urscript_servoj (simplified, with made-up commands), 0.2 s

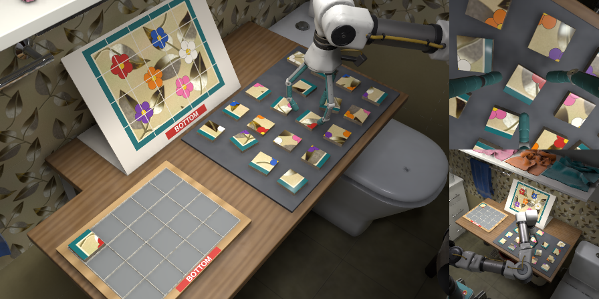R joints 118 81 -98 116 98 -100 -46, 491 -464 51, 0 -1 -100, 16 99 0, 69, tips 0 -41 200, 36 20 199, -36 20 199. Torso joints 246. Base. Camera 204 388 859, 36 -56 -74, -84 -55 1
servoj([2.0676, 1.4224, -1.7106, 2.0310, 1.7025, -1.7429, -0.7976])
rq_move(154)
set_thumb([0.000, -0.041, 0.200])
set_index([0.036, 0.020, 0.199])
set_middle([-0.036, 0.020, 0.199])
set_torso([0.246])
set_base([0.000, 0.000, 0.0000])

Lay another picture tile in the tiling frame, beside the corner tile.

servoj([2.0395, 1.4191, -1.7233, 2.0245, 1.6906, -1.7091, -0.7856])
set_thumb([0.000, -0.041, 0.199])
set_index([0.035, 0.020, 0.199])
set_middle([-0.035, 0.020, 0.199])
set_base([0.000, 0.000, -0.0001])
